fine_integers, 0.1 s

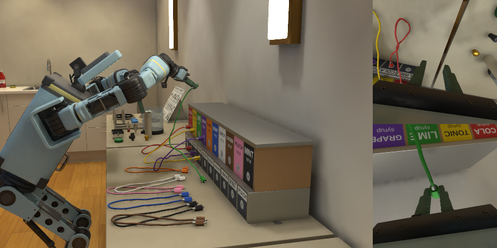R 709 -31 398, 81 19 -56, -22 98 1, 19. L 480 302 229, 26 -1 -96, 1 100 -1, 38. Base. Camera 259 -1861 557, 21 96 -19, 98 -22 -1
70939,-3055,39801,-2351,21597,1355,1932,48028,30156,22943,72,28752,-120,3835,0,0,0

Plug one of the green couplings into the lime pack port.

67616,-3018,35824,-1880,22868,849,30,48063,30194,22911,68,28756,-119,3835,5,-21,0
